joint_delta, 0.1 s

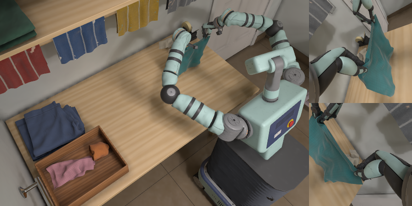R joints 114 58 -64 92 107 -96 76, 629 -100 1028, 1 0 -100, 97 25 1, 0, tips 13 35 105, 18 42 106, 3 39 105. L joints 110 55 -57 83 118 -88 36, 630 77 1025, 1 0 -100, -70 72 -1, 0, tips 14 -36 105, 18 -44 106, 3 -40 105. Torso joints 117. Base. Camera -104 854 2052, 44 -35 -83, -61 -79 2

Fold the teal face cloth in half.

R452480500480469525476500t505534479i496476486m502489492 L450472512472474509474500t504466479i496526486m501511494 T526 B500500500
